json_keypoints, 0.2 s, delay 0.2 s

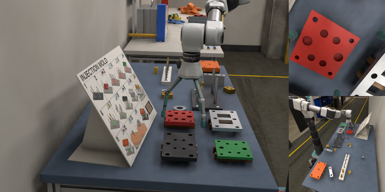R 544 159 40, -1 0 -100, -100 6 1, 169, tips 0 -91 199, 79 45 199, -79 45 199. Base. Camera 672 1365 532, 2 -94 -33, -100 -3 1
{"arm": {"points": [544.3, 159.2, 160.1, 637.8, 153.4, 39.6, 449.5, 165.2, 40.6], "thumb": [0.0, -90.6, 199.4], "index": [78.6, 45.4, 199.2], "middle": [-78.7, 45.4, 199.2]}, "base": [0.0, 0.0, 0.000]}

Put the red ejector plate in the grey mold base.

{"arm": {"points": [544.3, 158.6, 154.4, 637.3, 152.9, 34.1, 450.3, 164.6, 34.8], "thumb": [0.0, -88.2, 199.4], "index": [76.3, 44.1, 199.2], "middle": [-76.3, 44.1, 199.2]}, "base": [0.0, -0.1, 0.000]}
